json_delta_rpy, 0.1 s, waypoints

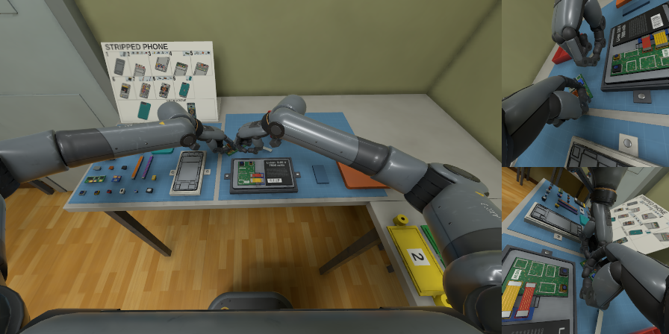R 583 9 847, 1 7 -100, 41 91 7, 0, tips 17 39 106, 25 53 108, 6 43 70, -13 41 62. L 601 120 815, -2 3 -100, -63 77 4, 0, tips 35 -77 95, 30 -113 119, 6 -40 65, -13 -38 59. Base. Head 0 52. Camera 124 0 1338, 62 0 -78, -1 -100 0

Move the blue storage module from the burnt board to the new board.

{"right": {"position": {"x": 50.4, "y": -14.9, "z": -1.1}, "rotation": {"roll": -0.9, "pitch": 0.0, "yaw": -16.9}, "grip": 0.04, "thumb": {"thumb_x": 0.9, "thumb_y": -7.6, "thumb_z": 1.4}, "index": {"index_x": 0.7, "index_y": 7.6, "index_z": 0.8}, "middle": {"middle_x": 0.0, "middle_y": 0.0, "middle_z": 5.0}, "ring": {"ring_x": -0.1, "ring_y": -1.1, "ring_z": 4.4}}, "left": {"position": {"x": -1.4, "y": 1.5, "z": -8.6}, "rotation": {"roll": 1.1, "pitch": 0.8, "yaw": 0.7}, "thumb": {"thumb_x": 0.5, "thumb_y": 0.0, "thumb_z": 0.0}, "index": {"index_x": -0.3, "index_y": 3.0, "index_z": 1.3}, "middle": {"middle_x": 0.0, "middle_y": 0.4, "middle_z": 0.6}, "ring": {"ring_x": 0.2, "ring_y": 0.1, "ring_z": 0.4}}, "head": {"pan": 0.0, "tilt": -0.1}}
